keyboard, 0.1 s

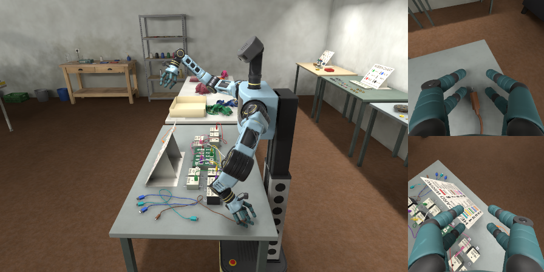R -258 385 1611, -42 83 -38, -68 0 73, 40, tips 19 -28 131, 19 28 131, -19 28 131, -19 -28 131. L 197 860 888, 65 71 -27, -38 1 -92, 33, tips 19 25 131, 19 -25 131, -19 -25 131, -19 25 131. Base. Camera 888, -1 43 90, 100 2 0

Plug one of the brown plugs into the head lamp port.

R> x1 L> r7
